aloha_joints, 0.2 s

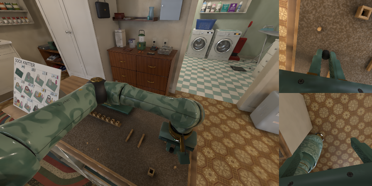R joints 145 76 -108 119 158 -132 93, 402 -364 232, -1 0 -100, 0 -100 0, 110. L joints 95 14 -89 107 117 -111 -51, 427 -1 46, 0 0 -100, -1 100 0, 17. Torso joints 222. Base. Camera 197 35 469, 73 33 -60, 41 -91 0
[1.650, 0.246, -1.557, 1.862, 2.042, -1.933, -0.887, 0.15, 2.525, 1.324, -1.888, 2.085, 2.761, -2.302, 1.623, 1.00, 0.222, 0.000, 0.000, 0.000]

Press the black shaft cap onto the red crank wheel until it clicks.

[1.688, 0.328, -1.553, 1.882, 2.078, -1.926, -0.829, 0.00, 2.525, 1.324, -1.888, 2.086, 2.761, -2.302, 1.624, 1.00, 0.222, 0.000, 0.000, 0.000]
